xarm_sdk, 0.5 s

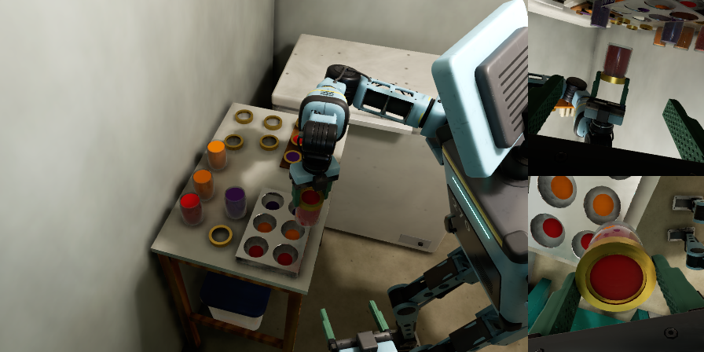R 469 -158 232, 1 0 -100, -98 -18 -1, 70. L 445 136 194, 4 -98 -20, 100 4 0, 100. Base. Camera 686 485 1054, -10 -66 -74, -99 14 1
right.set_servo_cartesian([469.1, -158.0, 232.1, -179.7, 0.0, -79.5])
right.set_gripper_position(540)
left.set_servo_cartesian([445.4, 136.1, 194.4, 179.9, 78.7, 92.0])
left.set_gripper_position(773)
base.move(0.0, 0.0, 0.0)

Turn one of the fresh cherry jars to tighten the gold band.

right.set_servo_cartesian([463.4, -74.6, 252.5, -179.8, -0.3, -14.5])
right.set_gripper_position(446)
left.set_servo_cartesian([455.1, -3.1, 196.7, 180.5, 78.7, 94.4])
